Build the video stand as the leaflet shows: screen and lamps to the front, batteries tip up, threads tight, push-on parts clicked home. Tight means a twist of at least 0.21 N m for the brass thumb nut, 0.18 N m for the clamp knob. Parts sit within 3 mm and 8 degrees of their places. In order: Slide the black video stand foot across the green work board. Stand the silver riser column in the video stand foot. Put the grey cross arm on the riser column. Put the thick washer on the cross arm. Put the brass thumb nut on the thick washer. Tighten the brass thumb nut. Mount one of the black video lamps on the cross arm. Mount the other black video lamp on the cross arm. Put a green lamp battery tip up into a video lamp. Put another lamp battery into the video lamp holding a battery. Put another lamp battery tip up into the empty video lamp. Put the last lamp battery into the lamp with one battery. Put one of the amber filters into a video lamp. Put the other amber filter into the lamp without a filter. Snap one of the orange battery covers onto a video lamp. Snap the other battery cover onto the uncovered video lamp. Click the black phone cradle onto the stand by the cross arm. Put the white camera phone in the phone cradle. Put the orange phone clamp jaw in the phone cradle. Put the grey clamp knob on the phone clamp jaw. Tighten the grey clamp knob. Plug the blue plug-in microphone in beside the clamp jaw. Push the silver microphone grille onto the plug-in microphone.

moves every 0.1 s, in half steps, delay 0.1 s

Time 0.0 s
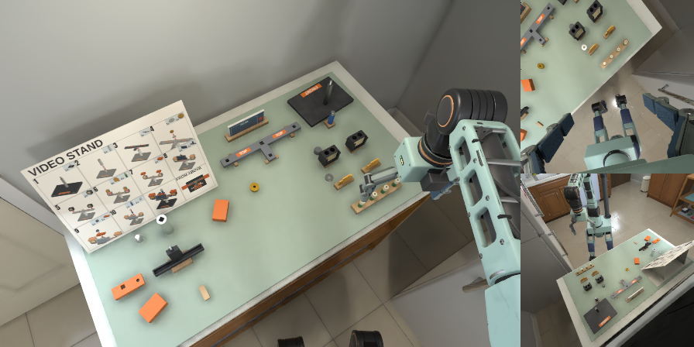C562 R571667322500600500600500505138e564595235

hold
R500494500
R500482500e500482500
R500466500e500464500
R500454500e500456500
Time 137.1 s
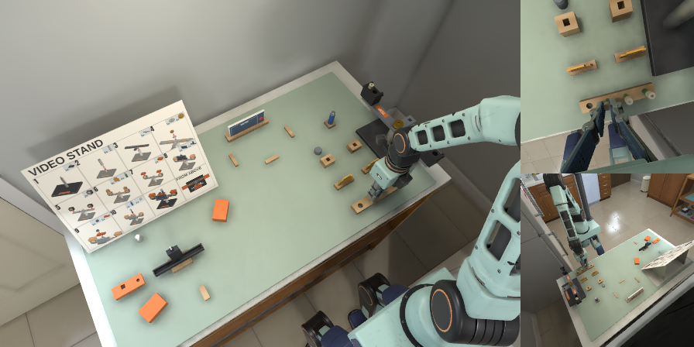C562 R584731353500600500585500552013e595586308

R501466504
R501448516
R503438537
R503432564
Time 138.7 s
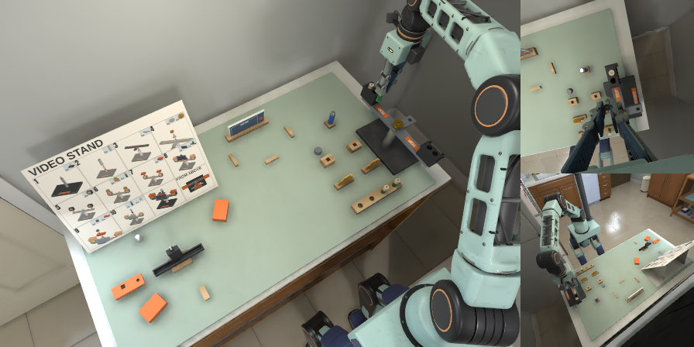C562 R587686422497600497585504552013e596612338

R501520531
R499516511
hold
hold
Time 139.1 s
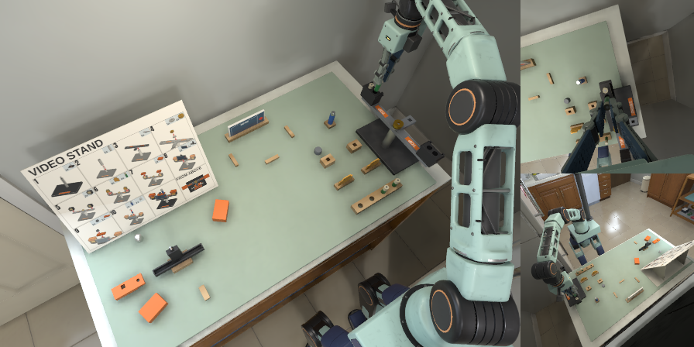C562 R587688428497600498585503552013e595617342

hold
hold
R501508502
R501516502499500503500
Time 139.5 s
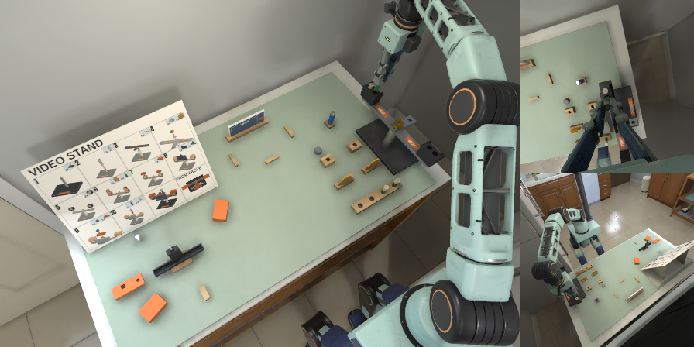C562 R587688428498600498585503552013e595617342

R501518502
R500516500500500500500
hold
R498502501
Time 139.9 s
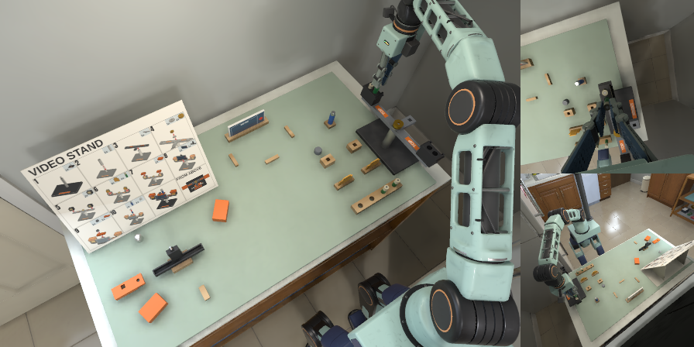C562 R587692428497600498585504552013e596618342

hold
hold
R500510500
R500520500
R500530500
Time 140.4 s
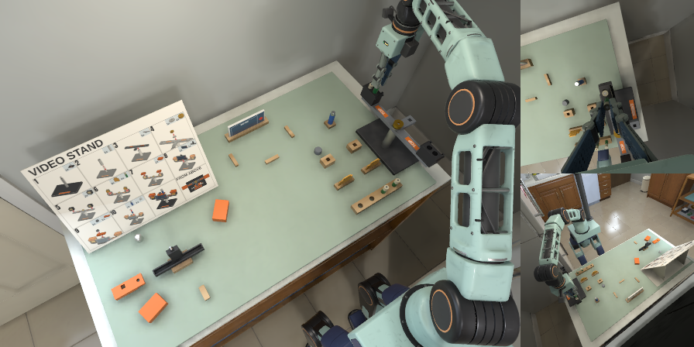C562 R587693428497600498585504552013e596618342

R500530500
R500526500
R500518500
hold
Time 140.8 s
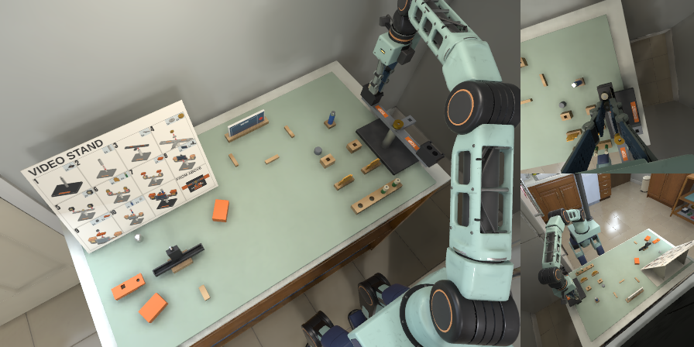C562 R587699428497600498585504552013e596619343

R500502500500500500511
hold
hold
hold
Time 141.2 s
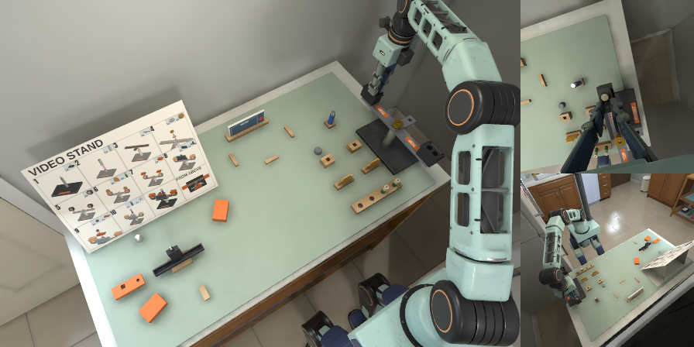C562 R587700428497600498585504552020e596619343

hold
hold
R500488500
R500472494
R502462466e513450467
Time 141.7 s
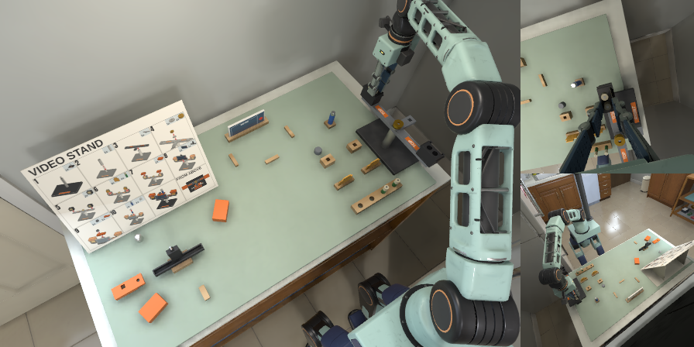C562 R587698428497600498585504552024e596618342

R506468431500500500503
R511490400502500499500
R511516386501500497505
R510534384
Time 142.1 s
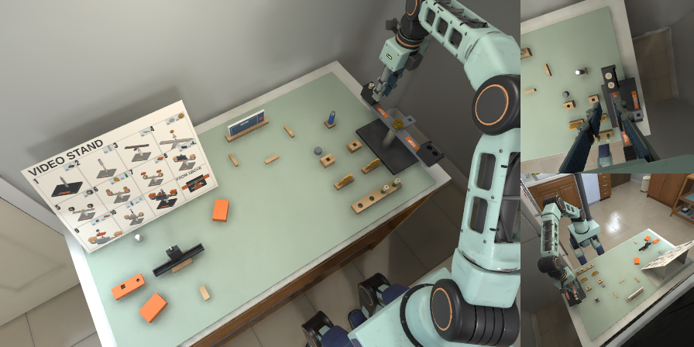C562 R588694415497600499585503552027e599603330

R511544386
R512548383
R511550388497500499505
R511556392
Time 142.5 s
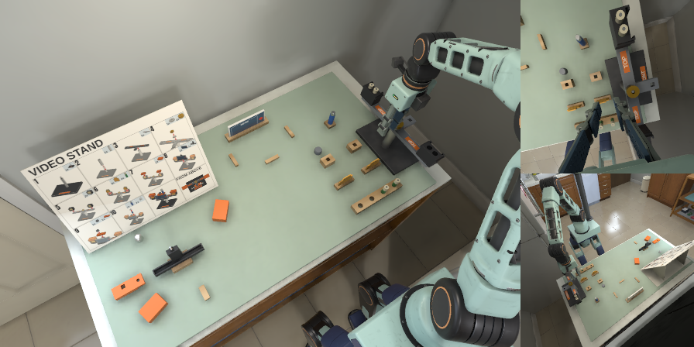C562 R590702389498600500585502552029e599589314

R511562392499500498500
R508560405
R505558423
R505550448
